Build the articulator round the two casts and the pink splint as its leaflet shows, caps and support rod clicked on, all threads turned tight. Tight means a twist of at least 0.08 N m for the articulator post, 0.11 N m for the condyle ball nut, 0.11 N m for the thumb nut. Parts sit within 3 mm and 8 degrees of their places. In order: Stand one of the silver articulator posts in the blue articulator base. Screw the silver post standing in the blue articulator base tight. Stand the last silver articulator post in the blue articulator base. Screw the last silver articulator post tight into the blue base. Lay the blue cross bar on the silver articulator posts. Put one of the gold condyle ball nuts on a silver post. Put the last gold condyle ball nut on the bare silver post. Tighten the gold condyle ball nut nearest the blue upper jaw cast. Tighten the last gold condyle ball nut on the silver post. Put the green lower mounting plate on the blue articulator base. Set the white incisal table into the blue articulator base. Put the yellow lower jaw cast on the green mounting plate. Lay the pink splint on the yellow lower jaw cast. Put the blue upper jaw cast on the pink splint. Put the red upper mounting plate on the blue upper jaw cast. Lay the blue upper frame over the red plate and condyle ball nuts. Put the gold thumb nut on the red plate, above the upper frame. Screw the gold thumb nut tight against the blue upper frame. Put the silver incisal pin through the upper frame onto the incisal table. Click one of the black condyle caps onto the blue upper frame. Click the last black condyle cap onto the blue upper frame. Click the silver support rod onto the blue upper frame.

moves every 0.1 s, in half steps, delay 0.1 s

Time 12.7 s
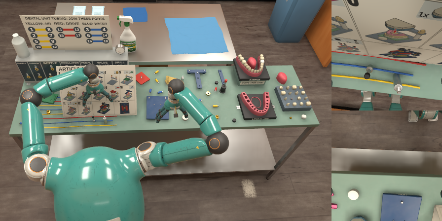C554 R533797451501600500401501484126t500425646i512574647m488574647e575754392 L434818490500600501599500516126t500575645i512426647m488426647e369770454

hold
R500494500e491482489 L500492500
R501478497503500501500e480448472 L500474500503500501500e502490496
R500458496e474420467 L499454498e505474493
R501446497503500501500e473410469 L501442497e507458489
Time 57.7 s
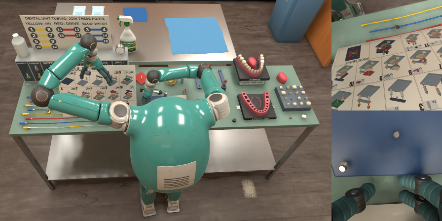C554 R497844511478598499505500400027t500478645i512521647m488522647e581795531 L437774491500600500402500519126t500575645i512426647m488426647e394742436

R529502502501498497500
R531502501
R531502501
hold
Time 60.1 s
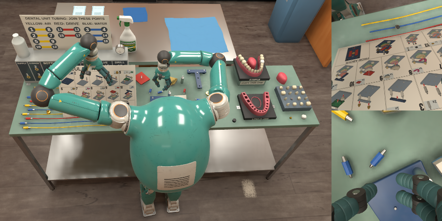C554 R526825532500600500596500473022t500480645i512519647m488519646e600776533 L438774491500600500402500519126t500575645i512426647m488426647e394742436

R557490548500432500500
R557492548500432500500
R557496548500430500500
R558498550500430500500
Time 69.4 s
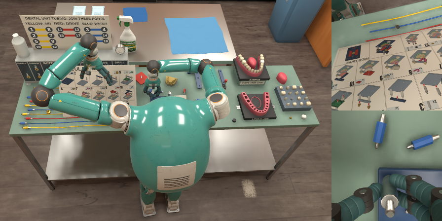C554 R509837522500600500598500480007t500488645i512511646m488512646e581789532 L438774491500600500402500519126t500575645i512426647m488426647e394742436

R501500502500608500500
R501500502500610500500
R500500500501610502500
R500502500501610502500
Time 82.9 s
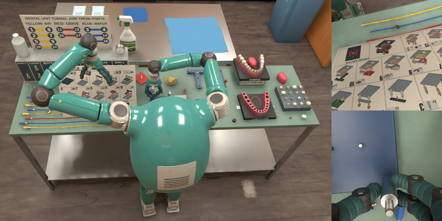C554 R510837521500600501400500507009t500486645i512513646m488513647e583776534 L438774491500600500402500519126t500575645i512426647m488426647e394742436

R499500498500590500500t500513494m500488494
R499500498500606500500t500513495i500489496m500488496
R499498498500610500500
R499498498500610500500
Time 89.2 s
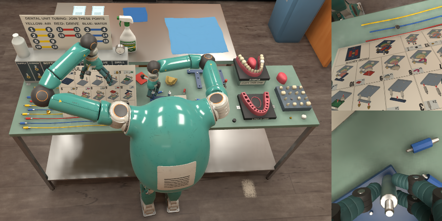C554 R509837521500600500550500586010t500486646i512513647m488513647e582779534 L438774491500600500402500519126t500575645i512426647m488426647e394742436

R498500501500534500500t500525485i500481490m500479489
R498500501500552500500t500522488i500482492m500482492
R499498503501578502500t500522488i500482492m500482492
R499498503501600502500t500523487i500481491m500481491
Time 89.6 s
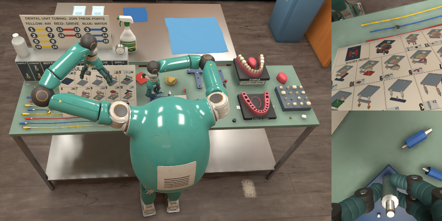C554 R509837521500600500574500567005t500489644i512511645m488511646e582780534 L438774491500600500402500519126t500575645i512426647m488426647e394742436

R499498503500610500500t500524487
R499498503500610500500i500482492
R499498503500610500500
R501498502500612500500
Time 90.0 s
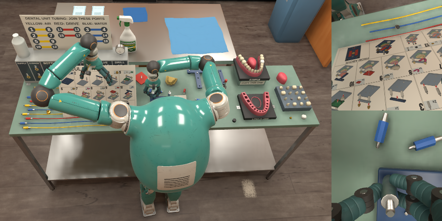C554 R509837521500600501599500483005t500489644i512511646m488511646e582782533 L438774491500600500402500519126t500575645i512426647m488426647e394742436

R501498502500612500500
R501498502500612500500t500523488m500482492
R503498501500612500500
R503498501501612502500
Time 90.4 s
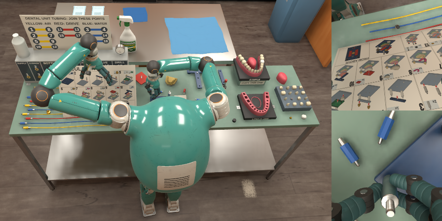C554 R509837522500600500554500416005t500489644i512511646m488511646e582785533 L438774491500600500402500519126t500575645i512426647m488426647e394742436

R502498499501612502500
R502498499498612501500t500522488i500483492m500483492
R502498499498610501500t500521489i500484493m500484493
R502498499500604500500i500485493
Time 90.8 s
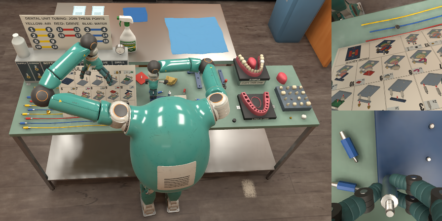C554 R510837522500600500485500401006t500488645i512511645m488511646e583788532 L438774491500600500402500519126t500575645i512426647m488426647e394742436

R499498498500566500500t500520489i500487494m500482492
R497498499500526500500t500520490i500489495
Rt500519490i500491496
Ri500492496
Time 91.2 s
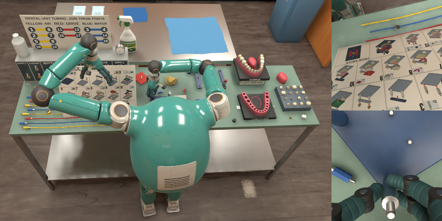C554 R510838522500600500448500415005t500489645i512508645m488513646e583789532 L438774491500600500402500519126t500575645i512426647m488426647e394742436

Rt500514493i500494497m500486494
Rt500505498i500498499m500495498
Rt500499500i500501500m500501500
Rt500498500i500503500m500502500
Rt500497500i500504500m500503500
Rt500496500i500505500m500504500
Rt500492500i500512501m500507500
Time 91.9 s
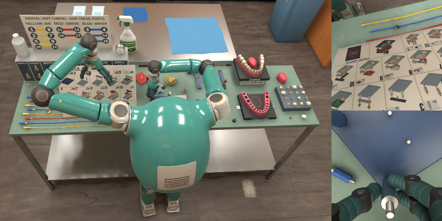C554 R510837522500600500448500415012t500484645i512511645m488517647e583789532 L438774491500600500402500519126t500575645i512426647m488426647e394742436

Ri500513501m500505500
R498496501i500511501
R500476500i500504501
R500452500i500500501e500454507
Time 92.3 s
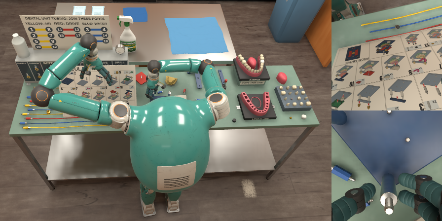C554 R510834522500600500448500415028t500478645i512523647m488521647e582788532 L438774491500600499402500519126t500575645i512426647m488426647e394742436

R502428499i500498500e499428510
R500416500e497430506
R500428500e498438504
R501448502e501442502
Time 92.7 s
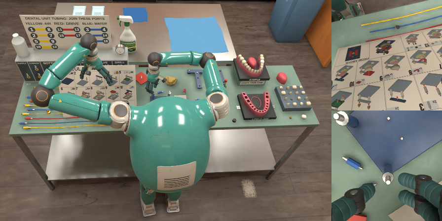C554 R510818522500600501448500414027t500478645i512521647m488522647e582773534 L438774491500600500402500519126t500575645i512426647m488426647e394742436

R501474502e503466501
Re500488500
hold
hold
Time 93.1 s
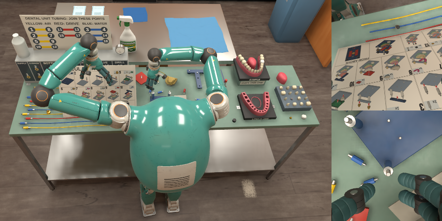C554 R510816522500600500448500414027t500478645i512521646m488522647e582769534 L438774491500600500402500519126t500575645i512426647m488426647e394742436

Rt500497502i500503501m500502501
Rt500485505i500515504m500515504
Rt500468505i500529504m500533504
Rt500455500i500544500m500545500
Rt500464497i500540497m500535497
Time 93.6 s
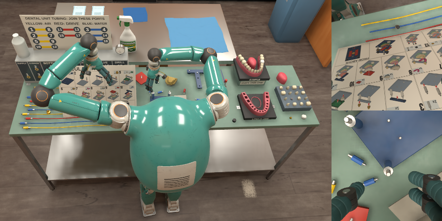C554 R510816522500600500448500414083t500449651i512547651m488550652e582769534 L438774491500600500402500519126t500575645i512426647m488426647e394742436

Rt500478496m500524495
Rt500488496i500512497
hold
Rt500497498i500501499
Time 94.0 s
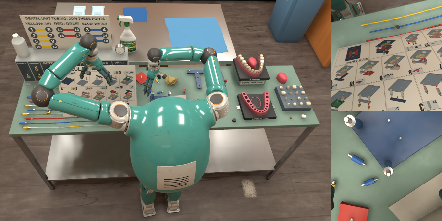C554 R510816522500600500448500414126t500425646i512574647m488573647e582769534 L438774491500600500402500519126t500575645i512426647m488426647e394742436

R515502505500492500500t500508500i500492500m500492500
R539508517500478500500t500512500i500488500m500489500
R566514531500462500500t500512500m500489500
R587518540500450500500t500509499i500491499m500490499
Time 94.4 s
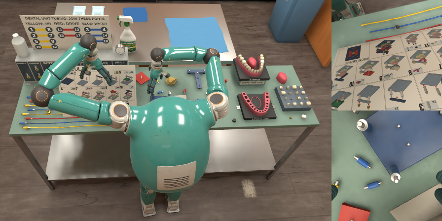C554 R517818525500600500462500407110t500435646i512563647m488563647e591770534 L437774491500600500402500519126t500575645i512426647m488426647e394742436

R602520545500444500500t500507499i500490499m500490499
R606522548500442500500t500506500i500490500m500489500
R606522548500440500500t500506500i500489500m500488500
R606522548500440500500t500507500i500488498m500488497
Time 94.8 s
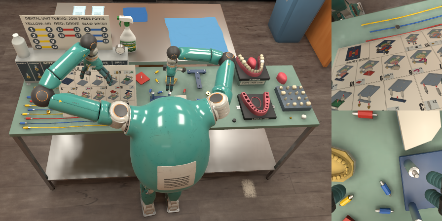C554 R540822535499600500504500400091t500443645i512552647m488551647e614773529 L438774491500600500402500519126t500575645i512426647m488426647e394742436

R606524548502440499500t500507500i500489495m500488493
R604524549502438499500t500508500i500488489m500487487
R603522547500438500500t500508499i500487486m500488487
R606522548499440498500t500509495i500489489m500489491
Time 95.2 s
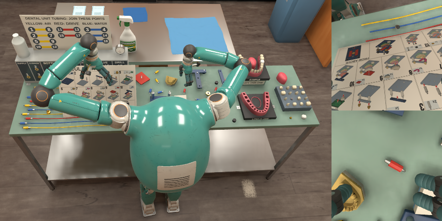C554 R563827545499600500547500412065t500452645i512535637m488533635e633774519 L438774491500600500402500519126t500575645i512426647m488426647e394742436

R607522547502440499500t500509492i500490494m500490496
R606522548502440499500t500510488i500492498m500498498
R606522548502438499500t500512488i500495499m500496499
R606522548502440499500t500510492
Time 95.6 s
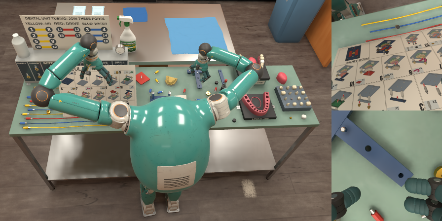C554 R586832555500600500581500441043t500466634i512525631m488526631e644772509 L438774491500600500402500519126t500575645i512426647m488426647e394742436

R606522548502440499500t500507496i500499500
R606524548500440500500t500506499i500499500
R606524548500440500500t500495503i500498499m500498499e515494482
R600522546502440499500t500503500i500499500m500499500
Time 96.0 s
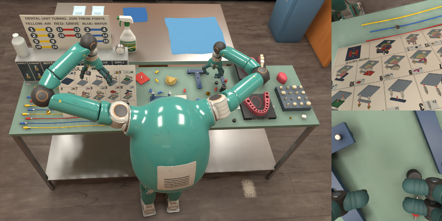C554 R609837565499600499598501481034t500473630i512524631m488524630e650772504 L438774491500600500402500519126t500575645i512426647m488426647e394742436

R589518539502448499500
R567516529502460499500
R540508518502474499500
R517502509
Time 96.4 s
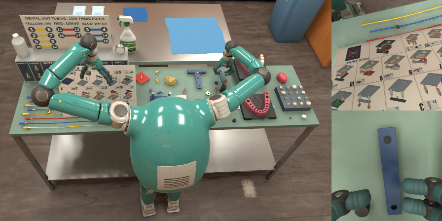C554 R624840572499600500599501512031t500475630i512523631m488523630e650773503 L438774491500600500402500519126t500575645i512426647m488426647e394742436

hold
hold
hold
R497522502
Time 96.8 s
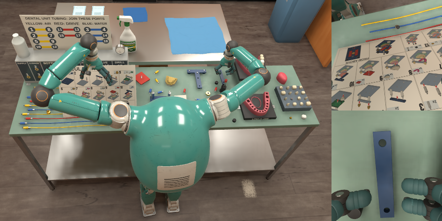C554 R624840572500600501599500512031t500475629i512523631m488523630e650773503 L438774491500600500402500519126t500575645i512426647m488426647e394742436

R493544504499500498500
R495552503
R498540501
R500522500
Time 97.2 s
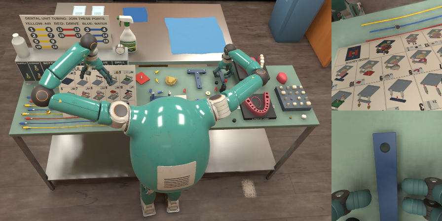C554 R623849573500600500599500512031t500475629i512523631m488523630e649777505 L438774491500600499402500519126t500575645i512426647m488426647e394742436

hold
hold
Ri500501501
Rt500503501i500496501m500496501
R501506497t500509501
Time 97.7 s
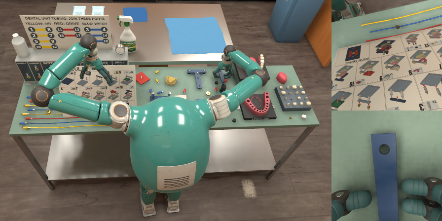C554 R623849573500600500599500512030t500476629i512523630m488523630e649777504 L437774491500600500402500519126t500575645i512426647m488426647e394742436

R501508497t500504500i500495500m500496500
R501508497500498500500t500503500i500495500m500495500
Rt500501500i500495500m500495500
Rt500497501i500500501
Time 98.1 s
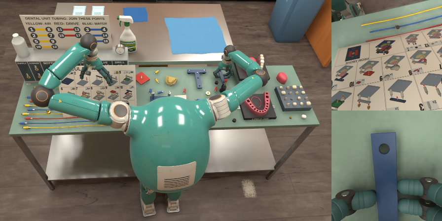C554 R623849573500600501599499513019t500481629i512517630m488517630e649777504 L438774491500600500402500519126t500575645i512426647m488426647e394742436

R499506498498500501500t500502498i500497499m500498499
Rt500508495i500493496m500494496
R499504498t500514492i500489494m500490494
R499490498i500490496m500491496
R494474497500504500500t500514494i500489496m500489496
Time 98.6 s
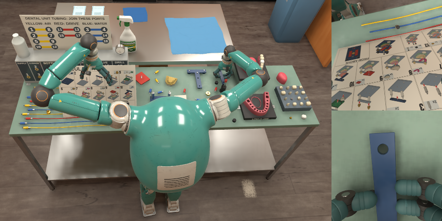C554 R623850573500600500599500513017t500482627i512516629m488516629e649777504 L438774491500600500402500519126t500575645i512426647m488426647e394742436

R463460484500518500500i500488496
R430460466500534500500t500514493i500488495m500488495
R405466455500546500500
R395472449500552500500t500512493i500489495m500489495
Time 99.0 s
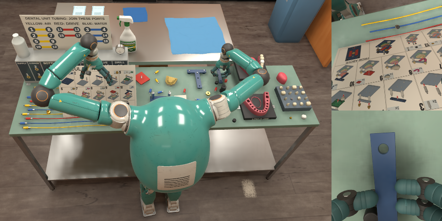C554 R610841567501600501600500491016t500483629i512516630m488516630e649774504 L438774491500600500402500519126t500575645i512426647m488426647e394742436

R389476446498554501500t500511494m500490496
R389478446498554501500t500510494i500491496m500491496
R390478445498556501500t500510495e468500532
R390476445498556501500t500509495m500492496
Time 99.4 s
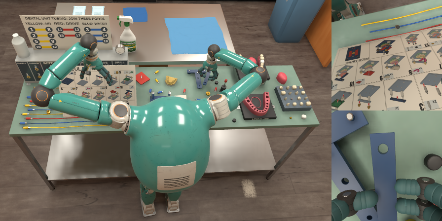C554 R589837556501600500590500457016t500482629i512516630m488516630e645774509 L438774491500600500402500519126t500575645i512426647m488426647e394742436

R390476445500554500500i500492496
R388480444500554500500
R391478447498556501500m500493497
R390476445498556501500
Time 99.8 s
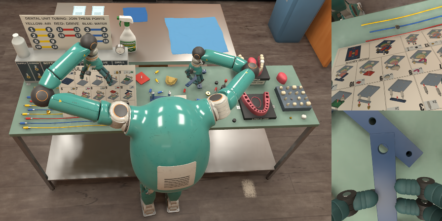C554 R563831544501600500562500422016t500482629i512516630m488516630e633776519 L438774491500600499402500519126t500575645i512426647m488426647e394742436

R390478445498556501500i500492497
R388478444500556500500
R391478447500554500500e399496541
R398478450500552500500e400490534
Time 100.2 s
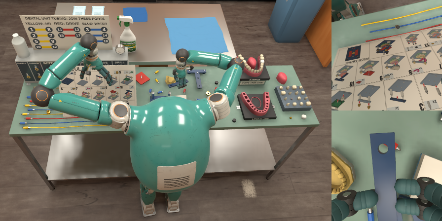C554 R539827532501600500526500403016t500482629i512516630m488516630e612777529 L438774491500600500402500519126t500575645i512426647m488426647e394742436

R419482459498542501500
R444488470498530501500t500508496
R470494485501516502500
hold
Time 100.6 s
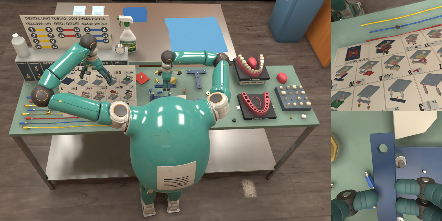C554 R526824526501600500504500400016t500482629i512516631m488516630e599776533 L437774491500600500402500519126t500575645i512426647m488426647e394742436

Ri500493496m500494497
R500500500498500501500t500507496i500494497
Rm500495498
R499500498502500499500
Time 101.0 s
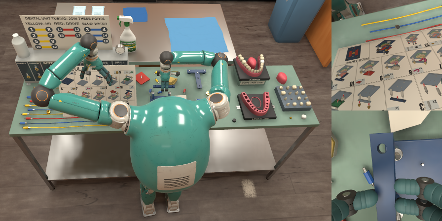C554 R525824525500600500503500400016t500482629i512515631m488516630e599776533 L438774491500600500402500519126t500575645i512426647m488426647e394742436

R489506485516500500500
R481512474528500500500i500495497
R482516476525500500500
R490518487513500499500
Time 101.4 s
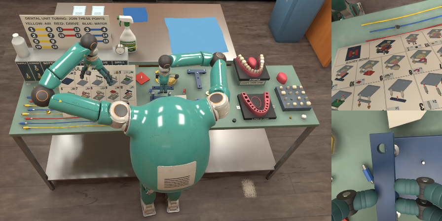C554 R523826522500599513503513401016t500482629i512516631m488516630e593775534 L438774491500600500402500519126t500575645i512426647m488426647e394742436

R495514496
hold
hold
hold
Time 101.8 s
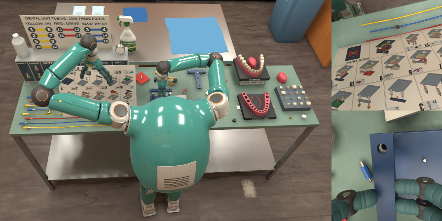C554 R522828522501599516503516401016t500482629i512516630m488516630e592776534 L438774491500600500402500519126t500575645i512426647m488426647e394742436

R500504500501500502500
R502508499
R502510499
R500508500
hold
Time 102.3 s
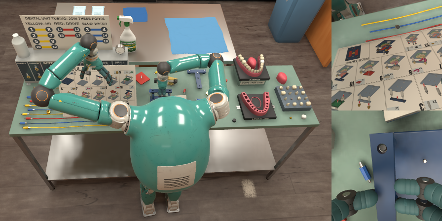C554 R522829521500599517503517401016t500482629i512516630m488516630e593777534 L438774491500600500402500519126t500575645i512426647m488426647e394742436

R500502500
hold
hold
R500512500
R500522500
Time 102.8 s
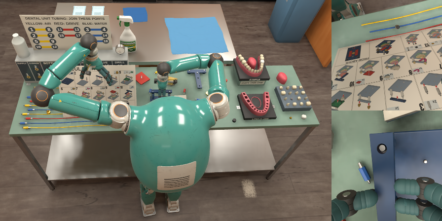C554 R522830522500599517503517401016t500482629i512516630m488516630e593778533 L438774491500600500402500519126t500575645i512426647m488426647e394742436

R500516500
R500504500501498502500
hold
R502502499500500500500t500508496i500493497m500494497
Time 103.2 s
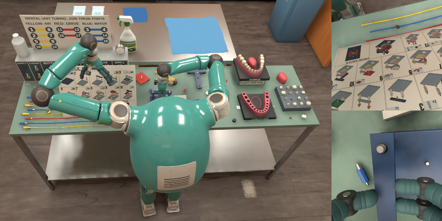C554 R522833522499598517503518402017t500482629i512516630m488516630e593779533 L438774491500600500402500519126t500575645i512426647m488426647e394742436

hold
hold
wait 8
R500504500t500506497i500495498m500495498 L471500498500498500500t500496500i500504500m500504500
Rt500502499i500498499m500498499 L440500495t500488500i500512500m500512500
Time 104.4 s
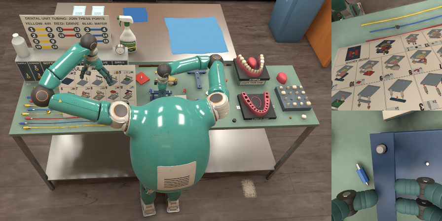C554 R522833522499598518503518402017t500482629i512516630m488516630e593779533 L433774491500600499402500518126t500573646i512428647m488428647e394742434

Rt500499500i500501500m500501500 L410500492500496500500t500488500i500512500m500512500
Rt500498500i500502500m500502500 L392500493500494500500t500490500i500511500m500511500
Rt500496500i500504500m500504500 L382500491500494500500t500493500i500511500m500511500
R501500502497502499500t500495500i500505500m500505500 L382500491501494502500t500494500i500511500m500511500
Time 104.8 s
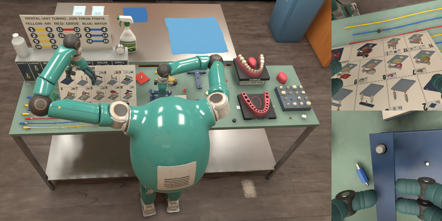C554 R522833521499598517503517402020t500480629i512517630m488517630e593779533 L413774490501600499401501515102t500561646i512442647m488442647e394745423

R499486503488500500500t500494501i500505500m500505500 L382500491501494502500t500494500i500511500m500511500
R504470502478500499500t500497500i500504500m500504500 L382500491501492502500t500494499i500511499m500511499
R529450502476500498500 L382502491501492502500t500493500i500511495m500511495
R558436501481500499500 L383510493501494502500t500492500i500512490m500512490
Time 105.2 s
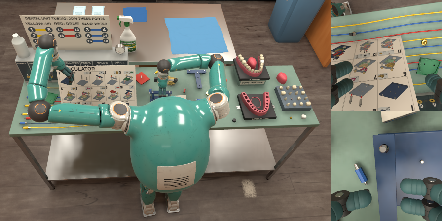C554 R524827521500600505503505400030t500475629i512522630m488522630e597777533 L388774488501600500400501509080t500553646i512456646m488456646e394745419

R582428499488500500500 L394536496501494502500t500491499i500513485m500513485
R596430496t500501501 L412564499499492503500t500491496i500511488m500511488
R601428495 L436592504499492503500t500491492i500510493m500510493e497508499
R601428495 L459610509501494502500t500491489i500510498m500510498e496512498
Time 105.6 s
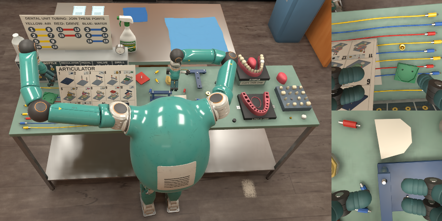C554 R546809520500600500503500400030t500476630i512523630m488523630e616768528 L368790488501600499400501504051t500540641i512472631m488472631e394746420

R601430495 L474614510501494502500t500488487i500506499m500506499
R604430496 L478616510501492502500t500490491i500505500m500505500
R602430497 L481616511501492502500t500492495
R602428497 L480618509501494502500t500494499
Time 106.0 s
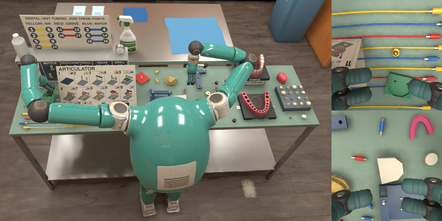C554 R568794519500600500503500400030t500476630i512523630m488523630e637759515 L363815490500600499400500499034t500529629i512478631m488478631e393748421

R602428497 L480616509503494501500t500495500
R602430497 L479608507502494499500t500495500
R601430495 L483586507500494500500
R595434497 L488560507
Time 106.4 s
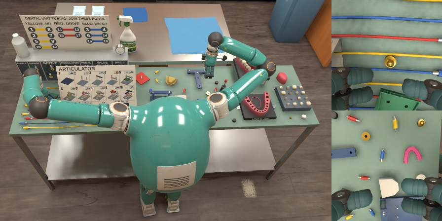C554 R590779518500600500503500400030t500476630i512523630m488523630e652751495 L359836491501600499400501495028t500523629i512478631m488478631e392751428

R575448499 L495530503
R555464499500500500500
R529480498
hold
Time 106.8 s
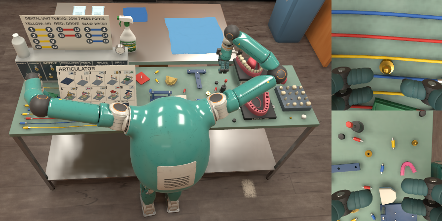C554 R600772517500600500503500400030t500476630i512523630m488523630e657747483 L359838491500600500400500494028t500523629i512478631m488478631e391752430

hold
hold
L500500500
L500502500
L498518497
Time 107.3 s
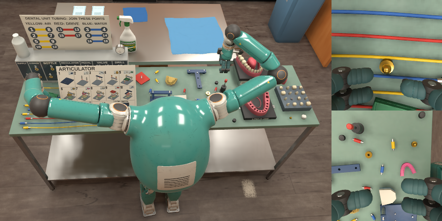C554 R600772517500600500503500400030t500476630i512523630m488523630e657747483 L359838491500600500400500495028t500523629i512478631m488478631e391752430

L495536496
L496542498
L499538498
L500536500
